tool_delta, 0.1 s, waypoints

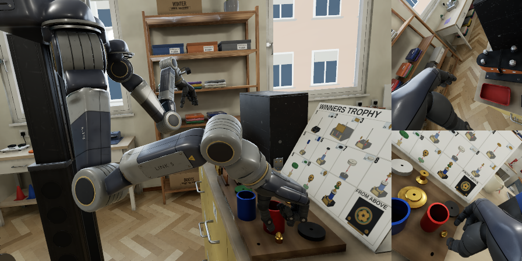R 155 291 410, 4 100 7, 98 -5 17, 16, tips 15 25 125, 15 68 125, 7 43 74, -10 41 66, -22 39 60. L -43 100 1201, 0 100 0, -64 0 -77, 96, tips 15 12 123, 21 -106 124, 4 -106 125, -13 -107 122, -28 -104 102. Base. Camera 361, -1 20 98, 100 7 0

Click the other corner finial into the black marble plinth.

R504500510500500500499t500500500i500500500m500500500r500500500l500501499 L499499500500500501500 B499500500
